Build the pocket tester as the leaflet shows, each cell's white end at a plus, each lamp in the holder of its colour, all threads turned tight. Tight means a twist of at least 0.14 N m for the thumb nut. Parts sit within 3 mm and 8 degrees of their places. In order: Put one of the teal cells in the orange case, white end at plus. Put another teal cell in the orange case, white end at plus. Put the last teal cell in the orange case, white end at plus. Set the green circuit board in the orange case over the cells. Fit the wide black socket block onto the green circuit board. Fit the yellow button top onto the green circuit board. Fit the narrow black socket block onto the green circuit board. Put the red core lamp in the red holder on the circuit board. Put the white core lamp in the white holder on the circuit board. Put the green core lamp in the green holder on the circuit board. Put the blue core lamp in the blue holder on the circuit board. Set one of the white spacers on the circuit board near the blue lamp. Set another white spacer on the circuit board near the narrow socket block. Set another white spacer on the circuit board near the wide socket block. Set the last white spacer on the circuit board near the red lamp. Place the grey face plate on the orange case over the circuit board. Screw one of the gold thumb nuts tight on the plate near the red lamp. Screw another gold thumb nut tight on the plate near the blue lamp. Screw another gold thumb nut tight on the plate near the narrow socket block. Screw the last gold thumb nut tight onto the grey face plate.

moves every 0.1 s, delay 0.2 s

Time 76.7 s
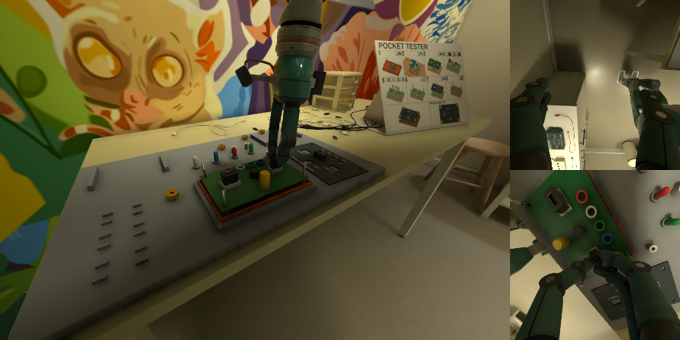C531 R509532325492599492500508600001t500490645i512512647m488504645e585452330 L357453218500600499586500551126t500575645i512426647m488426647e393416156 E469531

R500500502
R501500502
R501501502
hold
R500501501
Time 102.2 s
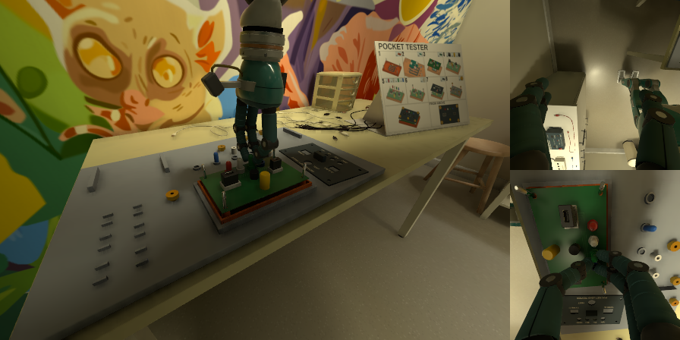C531 R498534327494600501449496586001t500490646i512510648m488506646e572455335 L357454218500600499586500551126t500575645i512426647m488426647e393416156 E469531

Rt500498500i500502500m500502500
Rt500496500i500503499m500504500
Rt500495500i500504500m500505500
Rt500497500i500504500m500505501
Ri500502500m500504501
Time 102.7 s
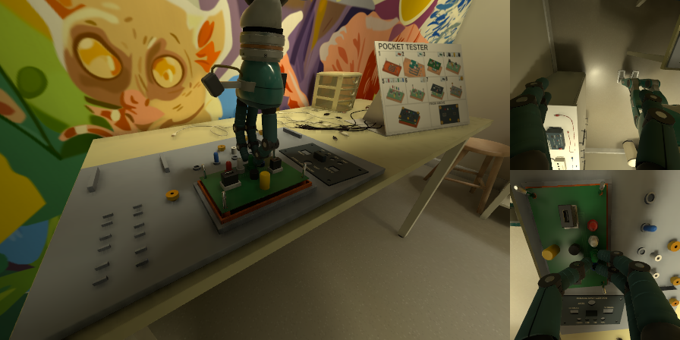C531 R498534327495600501449496586005t500488646i512512648m488508646e572455335 L357454218500600499586500551126t500575645i512426647m488426647e393416156 E469531

Ri500500499m500503501
R500497500
R499492501500501500500
R496484503500503500500
R491478506499507500500t500498500i500502500m500502500
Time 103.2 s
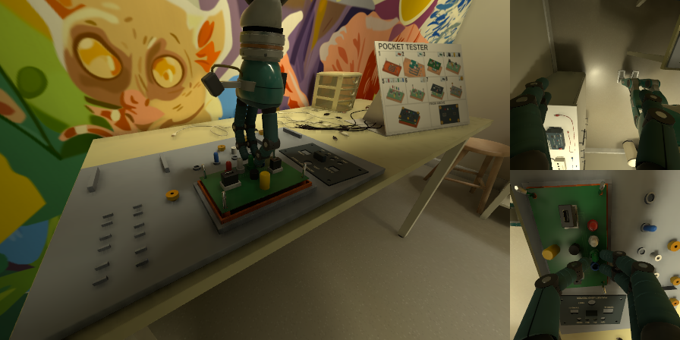C531 R498533327495600501449496586012t500485646i512515647m488514647e572454335 L357454218500600499586500551126t500575645i512426647m488426647e393416156 E469531

R481481514499514498500
R471489521498521497500i500501500
R467504525498525497500e462506508
R467516526499526497500e461508506
R475520519500519498500e469512503
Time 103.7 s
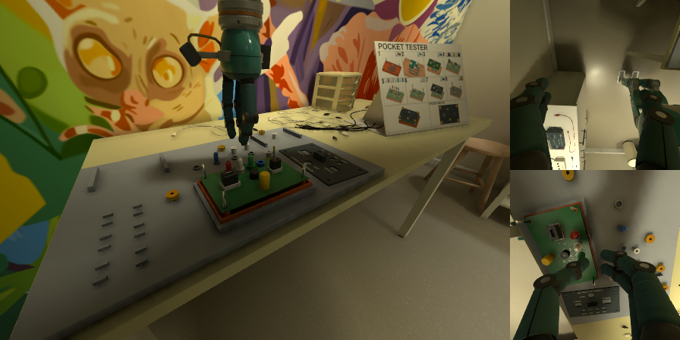C531 R490525334497600500468499595016t500483646i512516647m488515647e564453337 L357454218500600499586500551126t500575645i512426647m488426647e393416156 E469531

R485518511500511499500
R494517505500506500500
R497510502
R499504501
R501502500
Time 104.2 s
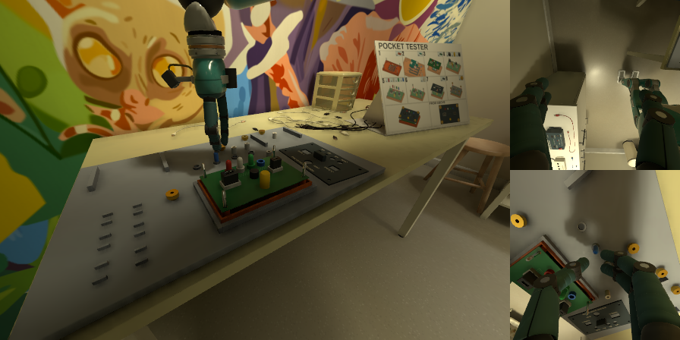C531 R478534342501600499498501600016t500483646i512516647m488516647e550458339 L357453218500600499586500551126t500575645i512426647m488426647e393416156 E469531

hold
R500500500
hold
hold
R500502500
R500504499500500499500
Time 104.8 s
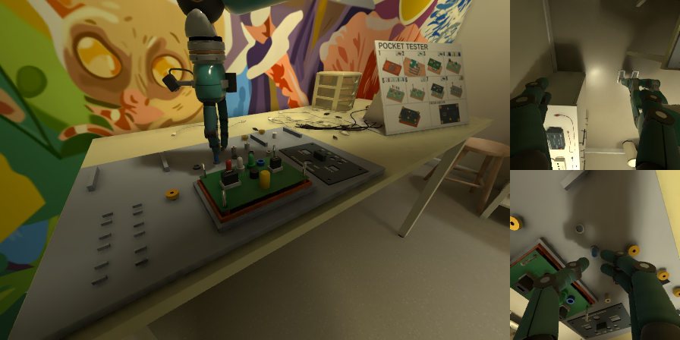C531 R478535343501600499499501600016t500483646i512516647m488516647e550459339 L357453218500600499586500551126t500575645i512426647m488426647e393416156 E469531

R501507499
R500508500
R500508500
R500506500
R500504500
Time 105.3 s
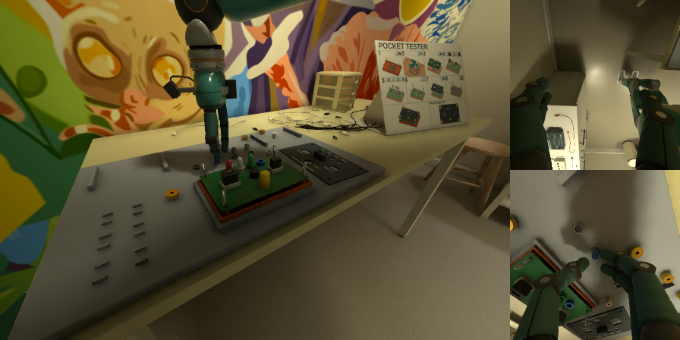C531 R478538342502600499499501600016t500483646i512516647m488516647e549460339 L357453218500600499586500551126t500575645i512426647m488426647e393416156 E469531

R500503500t500505500i500495500m500495500
Rt500506500
R500500500t500506500i500494500m500495500
Rt500506500i500494500m500494500
Rt500506500i500494500m500494500
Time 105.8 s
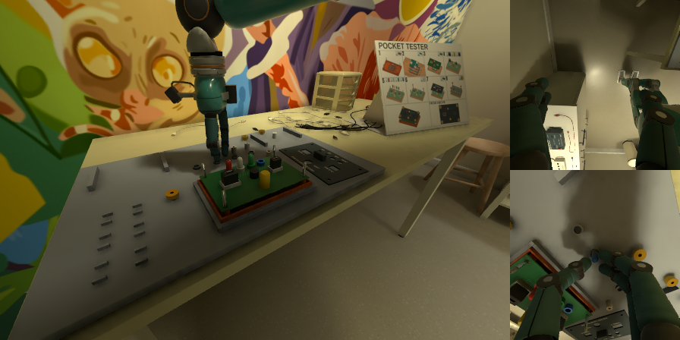C531 R478540342501600499499501600006t500488646i512512647m488511647e549461339 L357453218500600499586500551126t500575645i512426647m488426647e393416156 E469531

Rt500501499i500499499m500494499
Rt500504498i500496498m500499499
Rt500505497i500494497m500499499
Rm500500499
R500498500t500505498i500493498m500499499
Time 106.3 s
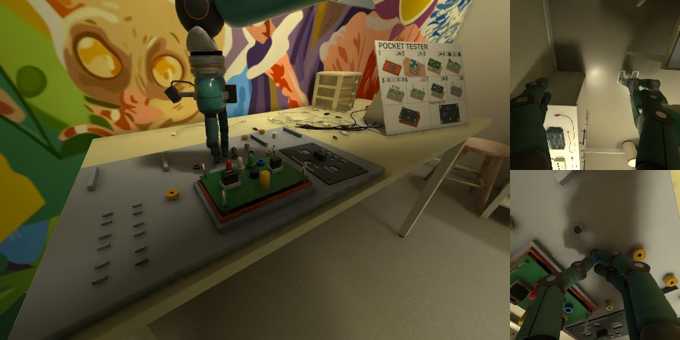C531 R478539342501600499499501600001t500490646i512511647m488506646e549461339 L357453218500600499586500551126t500575645i512426647m488426647e393416156 E469531

R500496500
R501492500
R502488498500501500500
R507479495500504500500
R514472492501507501500
